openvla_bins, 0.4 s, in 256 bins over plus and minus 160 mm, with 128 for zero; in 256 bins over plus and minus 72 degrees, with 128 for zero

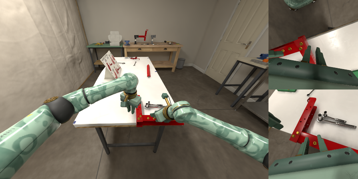R 124 148 550, -35 27 90, 85 -31 42, 29. L -19 130 548, 1 81 58, -84 -31 44, 18. Base. Head 0 35. Camera 531, 0 -82 -57

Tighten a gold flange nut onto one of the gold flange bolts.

130 134 128 169 115 148 67 128 128 128 128 128 128 41 128 128 128 128 128
